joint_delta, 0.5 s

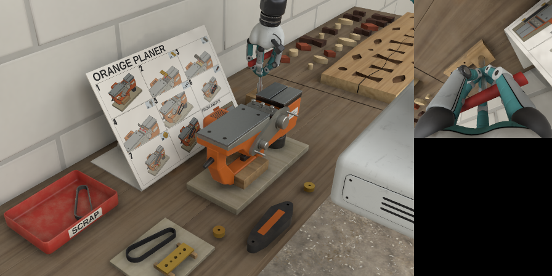R joints 35 66 59 5 49 -36, 657 -397 131, 12 0 -99, 99 -4 12, 3, tips 0 -9 145, 9 -4 148, 6 8 146, -6 7 146, -9 -4 147. Torso joints 811. Base. Camera -1 673 698, 53 -65 -54, -78 -63 0

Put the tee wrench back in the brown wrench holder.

R500521488501492499528t500525480i477509484m477470467r523472468l522506484 B500500500
